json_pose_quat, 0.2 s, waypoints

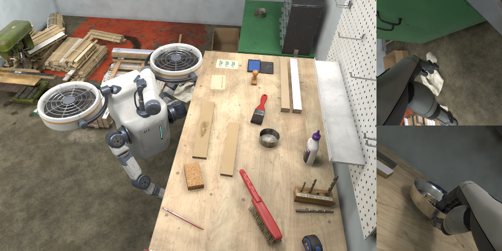R 395 150 276, 43 42 -79, 56 56 61, 5, tips 15 37 125, 21 56 126, 4 58 126, -13 66 122, -28 58 109. L -300 485 616, -40 -26 -88, -12 -94 33, 96, tips 15 12 123, 21 -106 124, 4 -106 125, -13 -107 122, -28 -104 102. Camera 1135 -434 1923, -60 38 -71, 56 83 -3
{"right": {"position": [0.395, 0.150, 0.276], "rotation": [0.125, 0.365, 0.874, 0.295], "gripper": 0.005, "thumb": [0.015, 0.037, 0.125], "index": [0.021, 0.056, 0.126], "middle": [0.004, 0.058, 0.126], "ring": [-0.013, 0.066, 0.122], "little": [-0.028, 0.058, 0.109]}, "left": {"position": [-0.300, 0.485, 0.616], "rotation": [0.152, 0.965, -0.091, -0.194], "gripper": 0.096, "thumb": [0.015, 0.012, 0.123], "index": [0.021, -0.106, 0.124], "middle": [0.004, -0.106, 0.125], "ring": [-0.013, -0.107, 0.122], "little": [-0.028, -0.104, 0.102]}}

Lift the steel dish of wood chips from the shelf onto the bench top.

{"right": {"position": [0.395, 0.149, 0.276], "rotation": [0.125, 0.366, 0.874, 0.294], "gripper": 0.000, "thumb": [0.015, 0.042, 0.125], "index": [0.021, 0.053, 0.125], "middle": [0.004, 0.060, 0.126], "ring": [-0.013, 0.065, 0.121], "little": [-0.028, 0.053, 0.109]}}
